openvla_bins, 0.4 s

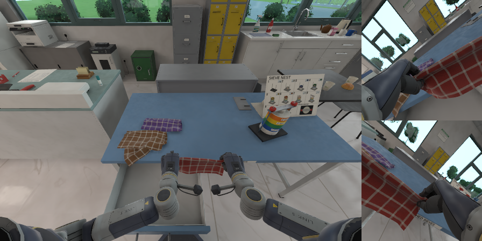R 204 198 635, 0 26 96, 0 -96 26, 0, tips 16 43 124, 23 56 127, 3 51 125, -12 47 122, -28 49 110. L -26 197 634, 1 26 97, 0 97 -26, 0, tips 12 -50 119, 18 -61 126, 2 -59 125, -12 -53 122, -27 -55 109. Base. Head 0 44. Camera 1478, 0 -72 -70

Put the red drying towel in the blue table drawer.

74 135 116 117 128 128 0 128 128 128 128 128 128 128 128 128 128 128 128 128 128 128 74 136 116 117 128 127 0 128 128 128 128 128 128 128 128 128 128 128 128 128 128 128 128 128 128 128 128
